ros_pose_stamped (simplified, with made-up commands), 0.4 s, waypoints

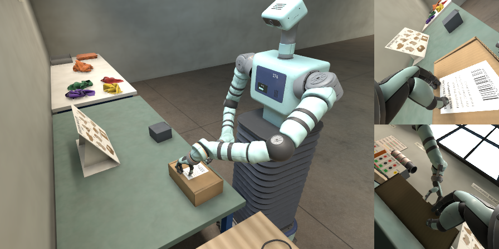R 380 -39 842, 75 34 -57, 52 23 82, 18, tips 13 23 105, 18 54 105, 3 55 105. L 527 21 873, 0 0 -100, -57 82 -1, 31, tips 13 -17 104, 17 -61 105, 3 -61 105. Base. Camera 807 742 1576, -33 -80 -50, -91 40 -4
right_pose: {position: {x: 0.3796, y: -0.0394, z: 0.8425}, orientation: {x: 0.482, y: 0.742, z: 0.391, w: 0.253}}
right_gripper: {position: 0.0184}
right_thumb: {thumb_x: 0.0131, thumb_y: 0.0233, thumb_z: 0.1047}
right_index: {index_x: 0.0179, index_y: 0.0540, index_z: 0.1053}
right_middle: {middle_x: 0.0031, middle_y: 0.0547, middle_z: 0.1048}
left_pose: {position: {x: 0.5266, y: 0.0211, z: 0.8726}, orientation: {x: -0.299, y: 0.954, z: -0.003, w: 0.001}}
left_gripper: {position: 0.0310}
left_thumb: {thumb_x: 0.0132, thumb_y: -0.0174, thumb_z: 0.1045}
left_index: {index_x: 0.0175, index_y: -0.0610, index_z: 0.1053}
left_middle: {middle_x: 0.0035, middle_y: -0.0610, middle_z: 0.1053}
base: {forward: 0.0000, left: 0.0000, turn_left: 0.000}

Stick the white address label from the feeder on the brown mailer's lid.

right_pose: {position: {x: 0.3921, y: -0.0418, z: 0.8311}, orientation: {x: 0.482, y: 0.744, z: 0.388, w: 0.252}}
right_gripper: {position: 0.0179}
right_thumb: {thumb_x: 0.0129, thumb_y: 0.0230, thumb_z: 0.1045}
right_index: {index_x: 0.0179, index_y: 0.0533, index_z: 0.1049}
left_pose: {position: {x: 0.5088, y: 0.0197, z: 0.8700}, orientation: {x: -0.300, y: 0.954, z: 0.000, w: 0.001}}
left_gripper: {position: 0.0325}
left_thumb: {thumb_x: 0.0122, thumb_y: -0.0174, thumb_z: 0.1045}
left_index: {index_x: 0.0179, index_y: -0.0615, index_z: 0.1053}
left_middle: {middle_x: 0.0033, middle_y: -0.0633, middle_z: 0.1062}
base: {forward: 0.0000, left: 0.0001, turn_left: 0.000}
